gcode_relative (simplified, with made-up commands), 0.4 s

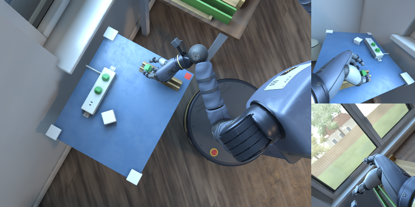R 526 -138 328, 45 89 -10, 89 -44 13, 96, tips 15 -12 123, 21 106 124, 4 106 125, -13 107 122, -28 104 102. L 454 264 63, 67 30 -68, 41 -91 0, 21, tips 15 -22 124, 15 -72 125, 6 -43 75, -10 -40 66, -21 -40 59. Base. Camera 228 411 1210, 8 -7 -99, -60 -80 1

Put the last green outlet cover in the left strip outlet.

T2 G91 G1 X-0.7 Y0.2 Z-19.0 A0.0 B0.0 C0.0 S21.6
